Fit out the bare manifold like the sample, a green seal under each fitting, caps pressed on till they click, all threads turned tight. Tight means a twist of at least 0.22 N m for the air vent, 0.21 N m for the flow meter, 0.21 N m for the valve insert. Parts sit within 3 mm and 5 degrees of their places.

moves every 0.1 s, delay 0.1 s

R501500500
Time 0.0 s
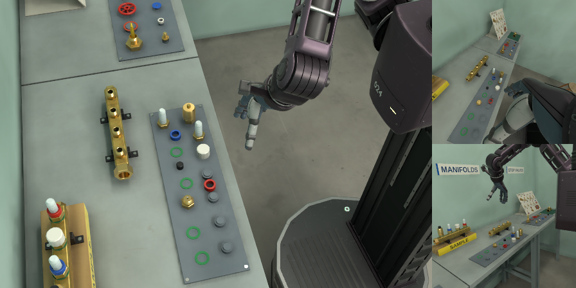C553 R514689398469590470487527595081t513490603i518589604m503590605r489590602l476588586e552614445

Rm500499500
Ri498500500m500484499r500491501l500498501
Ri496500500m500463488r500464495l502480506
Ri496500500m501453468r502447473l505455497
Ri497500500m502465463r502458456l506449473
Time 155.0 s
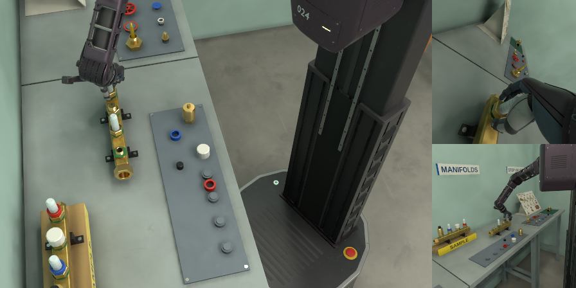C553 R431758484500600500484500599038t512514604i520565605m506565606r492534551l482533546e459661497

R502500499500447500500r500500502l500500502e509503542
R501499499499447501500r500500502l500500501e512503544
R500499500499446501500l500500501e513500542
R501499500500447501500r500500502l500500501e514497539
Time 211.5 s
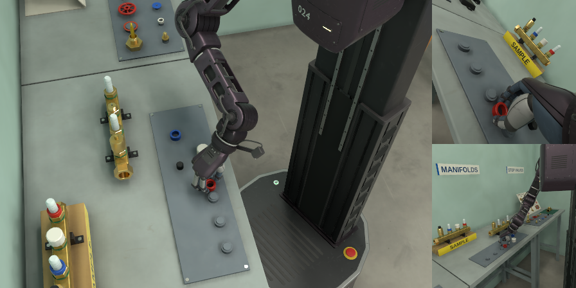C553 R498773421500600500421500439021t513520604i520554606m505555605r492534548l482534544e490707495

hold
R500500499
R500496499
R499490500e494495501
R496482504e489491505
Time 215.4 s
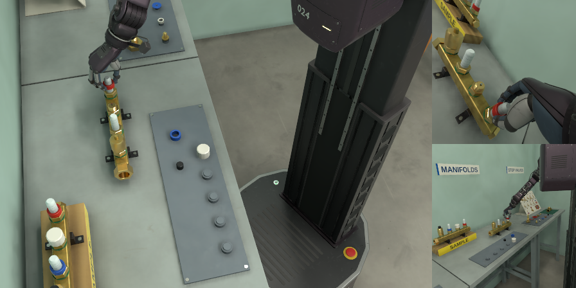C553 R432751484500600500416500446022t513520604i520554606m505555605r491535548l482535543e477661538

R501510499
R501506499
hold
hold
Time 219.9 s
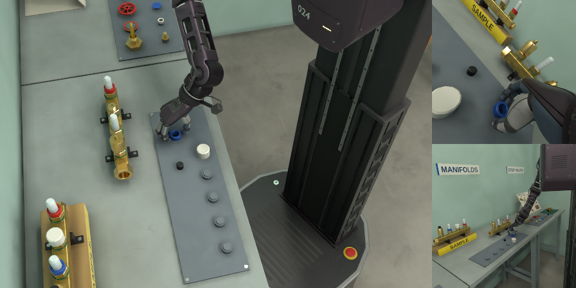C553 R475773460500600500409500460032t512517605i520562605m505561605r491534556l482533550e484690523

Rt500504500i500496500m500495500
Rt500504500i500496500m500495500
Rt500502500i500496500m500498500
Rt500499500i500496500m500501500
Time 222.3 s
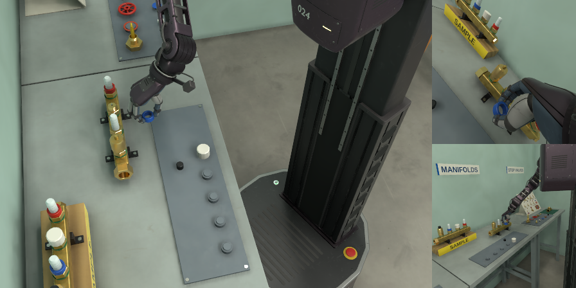C553 R457749457500600500408500460022t513521604i520555605m505556605r492535547l482535543e476676527

R460470491
R465480493
R475494495
R485505496
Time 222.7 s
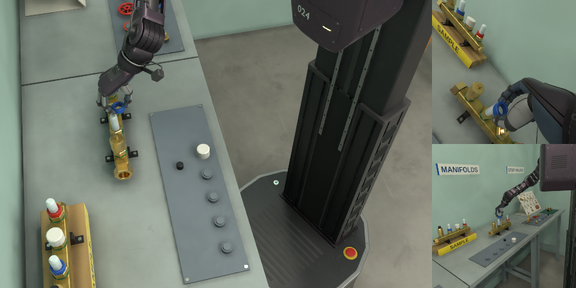C553 R441738453501600500409501460022t513522604i520555605m505556605r492536547l482535543e471669525

R494508497
R499505499
R501502500
hold
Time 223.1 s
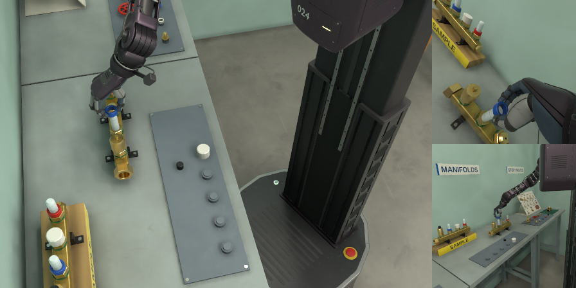C553 R439741453500600500409500460022t513522604i520555605m505556605r492536547l482535543e471670524

hold
R502503499
R503507499
R503509499
R502509499
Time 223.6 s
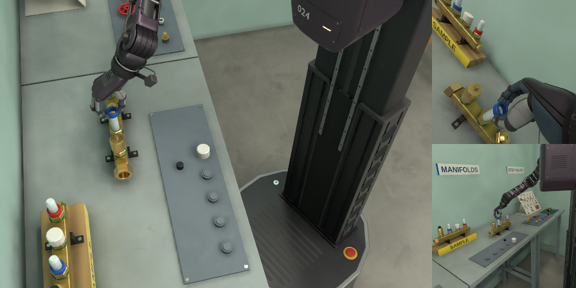C553 R439743453500600500408500460022t513522604i520555605m505556605r492536547l482535543e471672524

R501511499t500517495
R501513499
R502516500
R502517500
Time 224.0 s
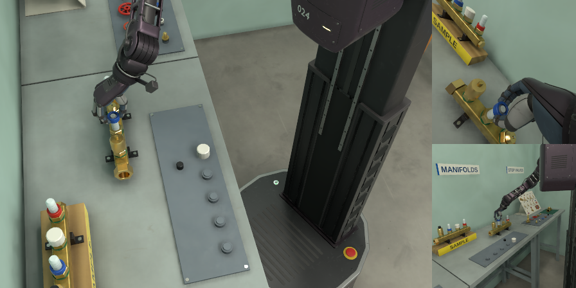C553 R439747452500600500408500460021t512522604i520555605m505556605r492536547l482535543e472674523

R502516499
R501513500
R501509500e499502496
R501506500
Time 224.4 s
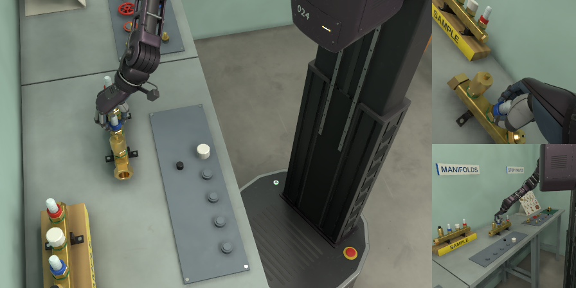C553 R439754452500600500408500460021t512522604i520555605m505556605r492536547l482535543e473678521

R501503499
R502502500
hold
hold
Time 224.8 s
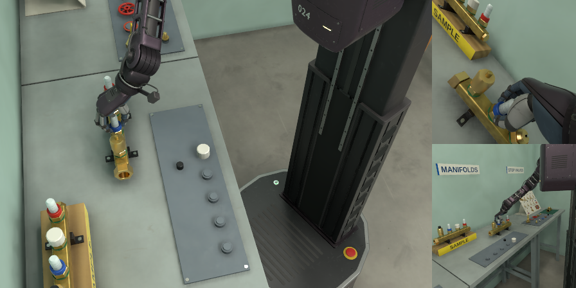C553 R439755452500600500409500460021t512522604i520555605m505556605r492536547l482535543e472678520

Rt501513497i499494499m500492498
Rt500504499i500498499m500497499
Rt500499500i500501500m500501500
R501501500t500497500i500503500m500503500
R501494500t500495500i500505500m500505500
R502484500t501489500i500512500m500511500r500499503l500500502
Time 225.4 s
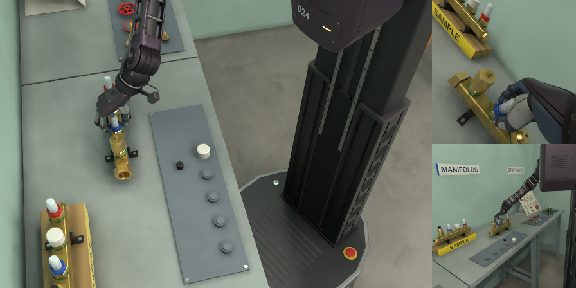C553 R439754452500600500409500460028t511518604i520558605m505560605r492536547l482535543e472677520

R503471499500499501500t501492500i500510500m500509500l500499503
R508464498499498503500i500506500m500505500r500498506l500498505
R524468498496497511500t500499500i500501500r500499503l500499503
R542479497492495519500l500500503
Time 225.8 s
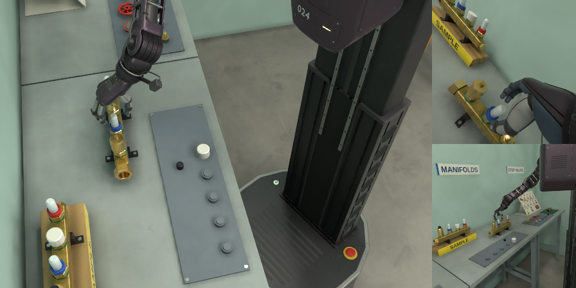C553 R444742452493600498410493457045t512511604i520568605m505568605r492534552l482533547e473672526

R553497495489494523500r500500502
R558512494488494521500r500499502e521532503
R558521493492494510500r500500502e518531497
R556525492499494498500r500500502l501499501
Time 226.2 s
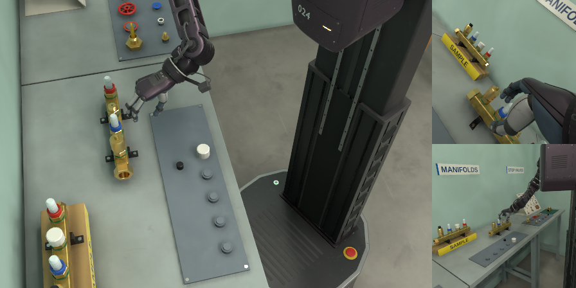C553 R465744450469593482419464453045t512511604i520567605m505568605r492533554l482534549e480683528

R552528492507494487500
R549529492512494480500
R542527492513495481500
R534525493511496486500
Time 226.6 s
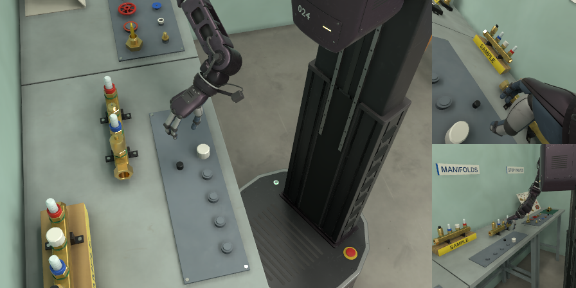C553 R486756447491599494418489444045t512511604i520567605m505568605r492534555l482533550e483691522

R524521495507497491500
R515517498503498495500e502506492
R507511499501498498500
R502505499
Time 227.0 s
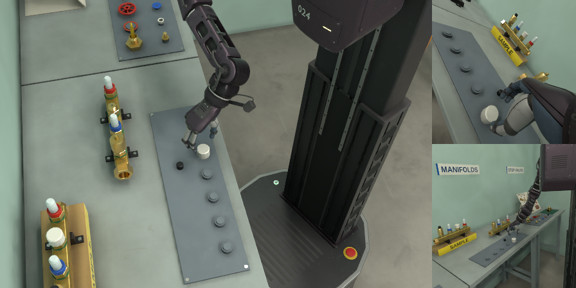C553 R494763446500600500419500441045t512511604i520567605m505568605r492534555l482533550e485695518

R501502499
hold
hold
hold
R500507500
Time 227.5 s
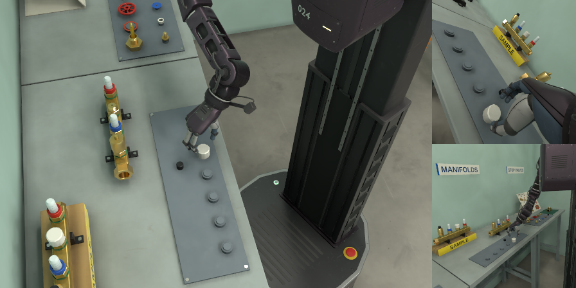C553 R494764446500600500420500440045t512511604i520567605m505568605r492534555l482533550e485695518

R500514499
R500517499
R501516499
R500512499
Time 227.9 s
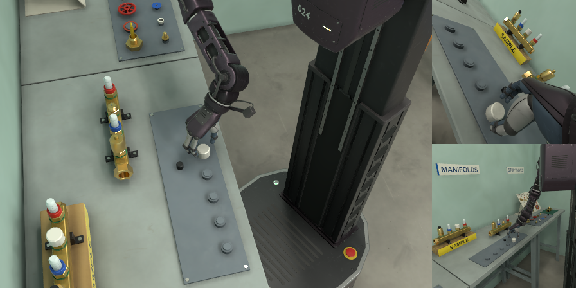C553 R494769446500600500420500440045t512511604i520567605m505568605r492534555l482533550e486697517

R501507499
hold
hold
hold
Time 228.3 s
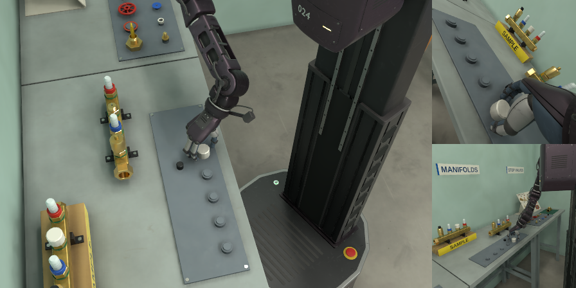C553 R494772446500600500420500440045t512511604i520567605m505568605r492534555l482533550e487698516

Rt500505500i500495500m500495500
R500500500
Rt500505500i500495500m500495500
Rt500504500i500495500m500495500
Rt500504500i500495500m500495500
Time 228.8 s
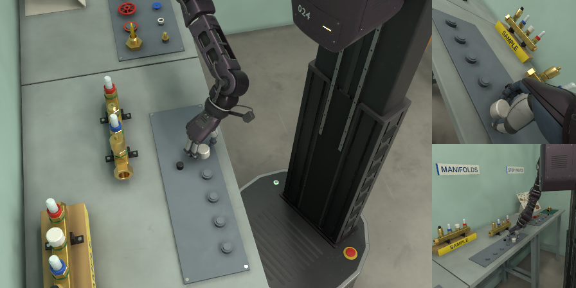C553 R494772446500600500420500440034t512516604i520562605m505563605r492534555l482533550e487698516

Rt500504500i500495500m500495500
Rt500504500i500495500m500495500
Rt500503500i500499500m500499500
Rt501510498i499497499m500497498r500500499l500500499
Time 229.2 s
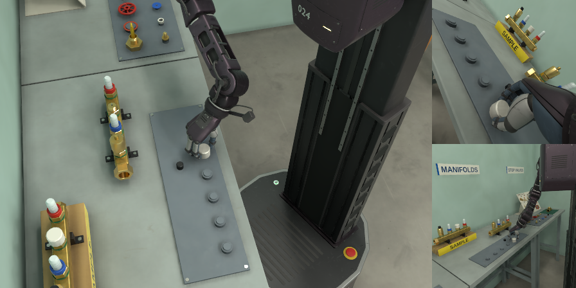C553 R494772446500600500420500440028t512517605i520557606m505558606r492534555l482533550e487698516

Rt502517496i499494498m500494497r500500497l500500498
Rt502518495i499492498m500492497
Rt502518495i499490498m500490497l501500498
Rr500500498l501501498
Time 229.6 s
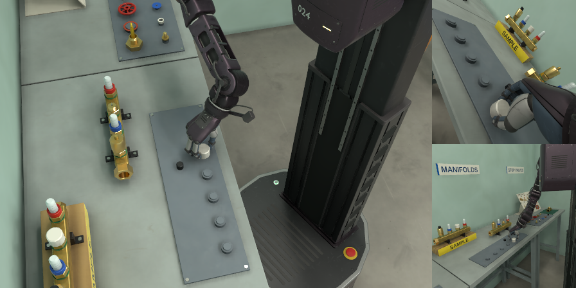C553 R494772446500600500420500440026t513520604i520558605m505558605r492533553l482533548e487698516

Rr500500498
Rt501517495m500491497r500500498l500500498
R500498499
R498494500r500500498l500500498
R492489503
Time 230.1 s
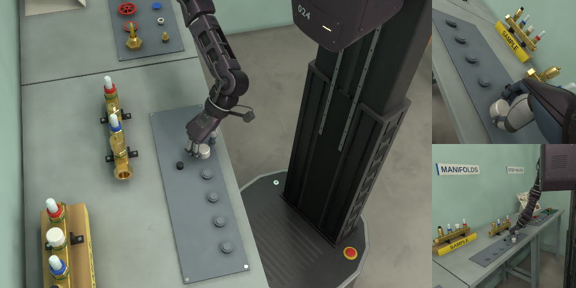C553 R493772446500600500420500440025t512519604i520557606m505558605r492533550l483533545e487698517

R484485506
R475480509r499501499l500501499
R467476512
R459473515e481464518
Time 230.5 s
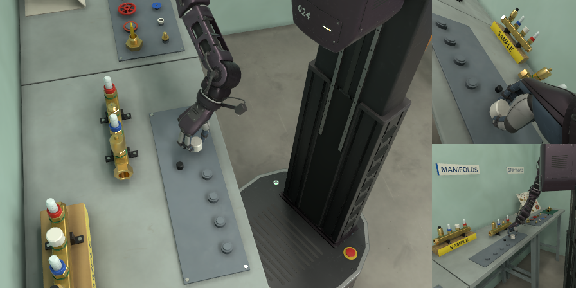C553 R487766449500600500420500440025t512519604i520557606m505558605r492534549l482534544e483692520

R453472517e482460519
R451472518r500501499l500501499e487460520
R450473519e491461519
R449475520
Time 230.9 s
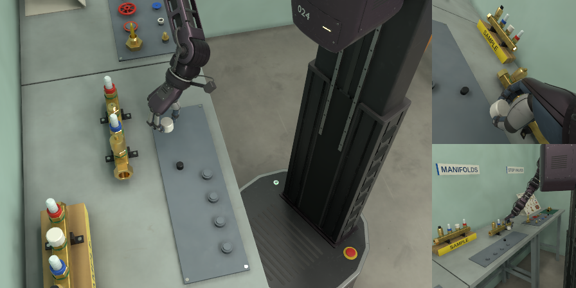C553 R468754456500600500420500440025t512519604i520557606m505558605r491534548l482535543e476677528

R448477520
R451482518
R455488517
R467498513
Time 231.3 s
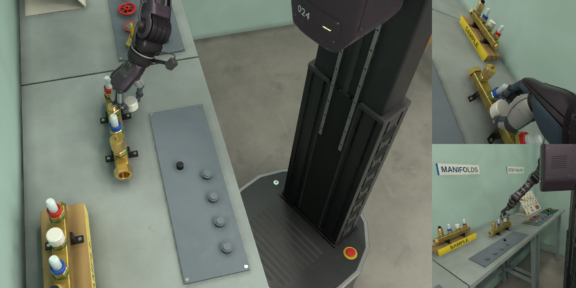C553 R446745464501600500420500440025t512519604i520557606m505558605r492535547l482535543e475664534

R479506508
R489508503
R496506501
R500504500
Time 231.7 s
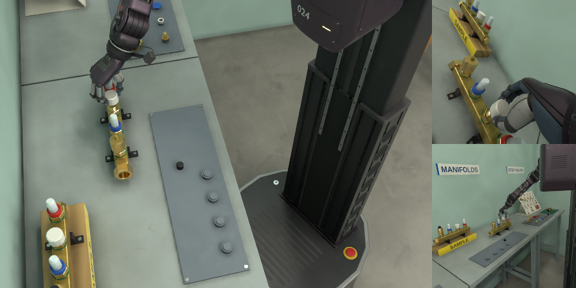C553 R436746468501600500420500440025t512519604i520557606m505558605r492535547l482535543e474663534

hold
hold
hold
R501502499
R501505499500501501500
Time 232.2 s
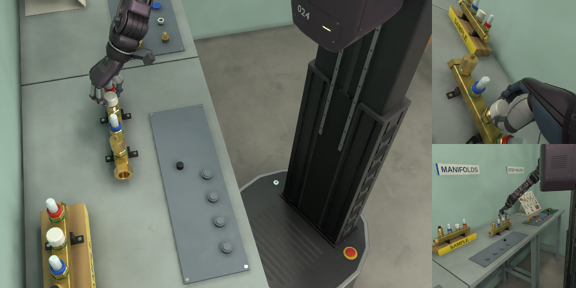C553 R435747469500600500420500440025t512519604i520557606m505558605r492535547l482535543e474663533

R501507499500503501500
R501507500500506500500
R501506499500511500500
R500505499500515500500
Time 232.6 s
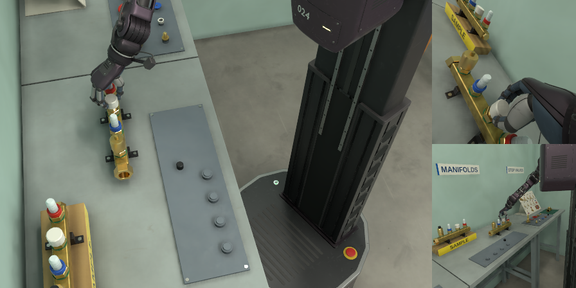C553 R435750469500600500417500444025t512519604i520557606m505558605r492535547l482535543e474666532

R501505499501516500500
R501505499501516500500
R501505500500515500500
R501505499500512500500
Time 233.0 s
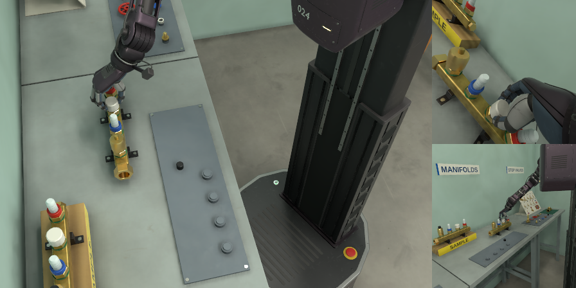C553 R435752468500600501407500463025t512519604i520557606m505558605r492535547l482535543e474670530

R501503499500507500500
hold
hold
R501501500500500500500t502513497i498493498m500494498r500501500
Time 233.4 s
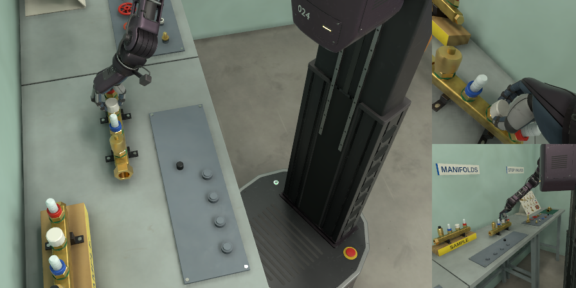C553 R435753468500600500403500475025t512519604i520557605m505558605r492535547l482535543e474672529

R501501500500501500500t501505499i499498499m500498499
Rt500499500i500501500m500501500r500499500
R501500499501499500500t500497500i501503500m500503500r500499500
R501495500t500496500i500505500m500505500
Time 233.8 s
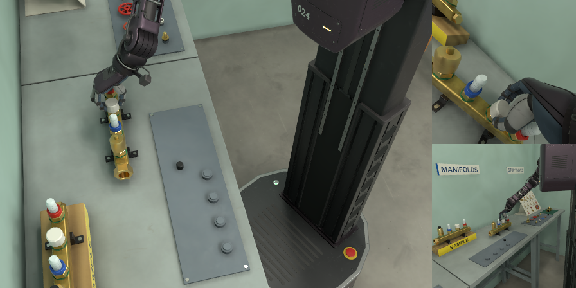C553 R435753469500600500403500475030t512517604i520559605m505560605r492535547l482535543e474672529

R502489500i500504500
R501486500i500504500r500500502l500499501
R501487499i500502500r500500503l501497502e497490502
Rr500499503l500498504
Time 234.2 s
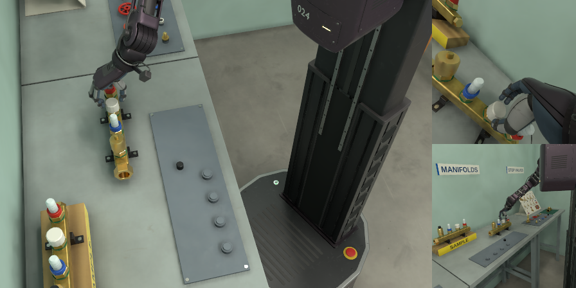C553 R435749469500600501403500475036t512514604i520563605m505564605r492535548l482535543e474670530

Rr500499505
Rl500500502
Rt501500500r500500503l500501503
Rt501506500i500494500m500495500r500500502l501500503
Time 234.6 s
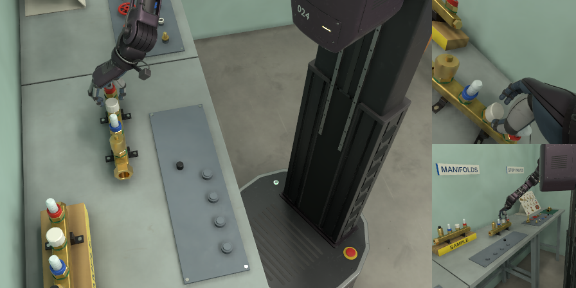C553 R435748469500600501403500475037t512514604i520564605m505564605r492534553l482533547e474668530

Rt500512500i500488500m500489500r500500502
Rm500489500
Rt500503500i499498500m500499500
Rt501507499i499496499m500497499r500501498l500500499
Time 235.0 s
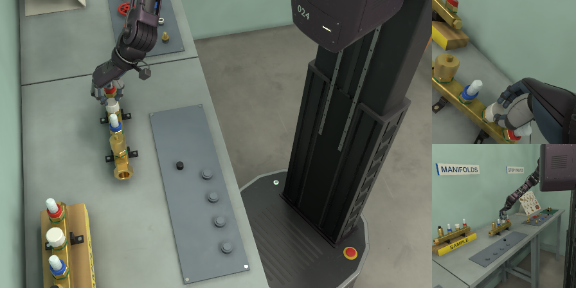C553 R435748469500600501403500475017t512525604i520554605m505554605r492534556l483533550e474668530

Rt500502500i500498500m500498500r500501500l500500501
Rt500499500i500499500m501500500l500500501
Rt500504499i500497499m500497499r500499500l500501500
Rt500499500i500499500m500501500r500499500l499500500
R501501500t500504499i500497499m500498499l500500499
R501503500t501508498i499496499m500496499r500500498l500500498
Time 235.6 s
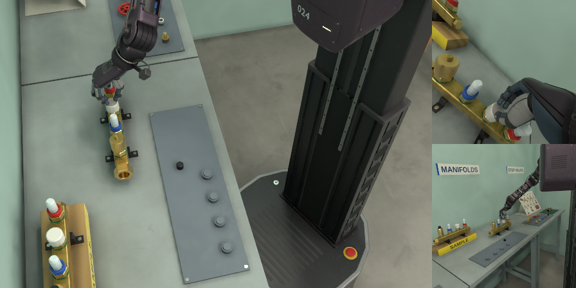C553 R435748469500600501403500475011t513528604i520551605m505552604r492533555l482533550e474668530

R501504499t501512496i499494498m500494498
R501506499t501506498i499498499m500498499r500500497l501500498
R499509499t501502500i500501501m500501501l501500498
R498511499t500495502i501506502m500504502r500500502l500500501
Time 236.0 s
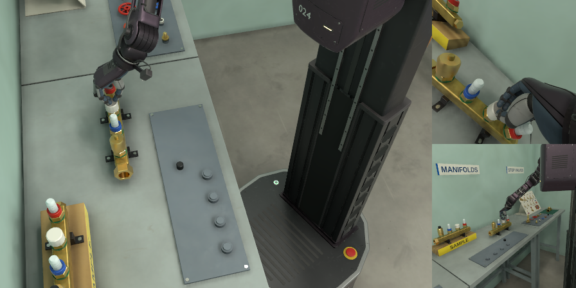C553 R436749469500600500403500475003t512532602i519546603m505548603r492533553l482533547e474669530

R498514500t500494503i501508503r500500502l500500502
R498516500t500493503i502509503m500504503
Rt501493503i502509503m500504503r500500501l500500501
R499517500t501492503i502510502r500500501l500500501
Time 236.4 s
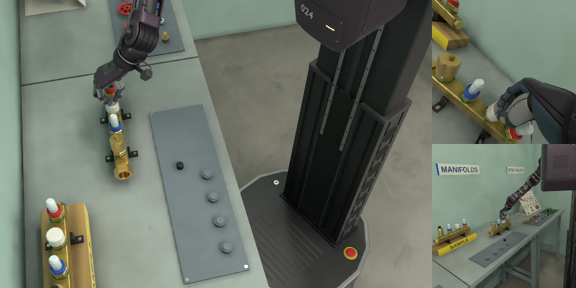C553 R436749468499600500403499475005t512531603i519547604m505550604r492533554l482533549e474669529

Rt501491503i502510502m501505502
Rt501490503i502510502
R499516500t501483502i501515502m501512502
R498511500t502473501i502524500m500521501
